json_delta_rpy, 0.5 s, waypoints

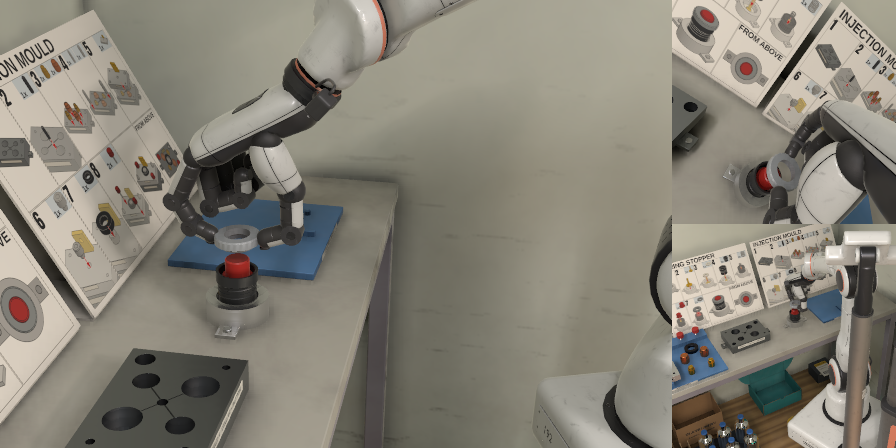R 494 -253 85, -1 -1 -100, 91 -41 -1, 27, tips 23 33 155, 24 99 157, 9 64 89, -14 60 80, -31 60 72. Camera 578 710 542, -18 -89 -41, -98 19 2

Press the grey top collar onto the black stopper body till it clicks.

{"arm": {"position": {"x": 2.5, "y": 4.3, "z": -4.2}, "rotation": {"roll": 0.4, "pitch": -0.7, "yaw": 0.4}, "grip": 0.08, "thumb": {"thumb_x": 2.5, "thumb_y": 23.7, "thumb_z": -8.7}, "index": {"index_x": 3.6, "index_y": -21.8, "index_z": -9.1}, "middle": {"middle_x": 0.0, "middle_y": -0.4, "middle_z": 0.2}, "ring": {"ring_x": -0.5, "ring_y": -0.3, "ring_z": -0.2}, "little": {"little_x": 0.5, "little_y": 0.0, "little_z": 0.0}}}
